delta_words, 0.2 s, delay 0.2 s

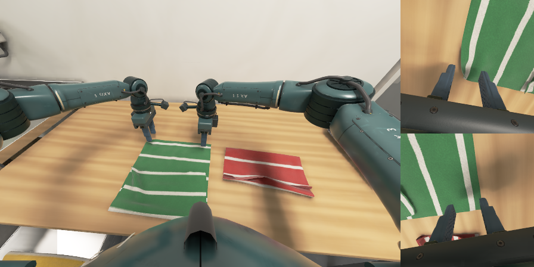R 15 408 401, -4 100 -4, 8 5 100, 40. L -212 413 433, 3 100 -7, -7 -7 -100, 40. Base. Head 0 43. Camera 1283, 0 68 73, 100 0 0

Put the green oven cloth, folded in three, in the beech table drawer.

R right 1 down 23 away 13 tipaway 0 L down 18 away 14 tipaway 0 B500500500
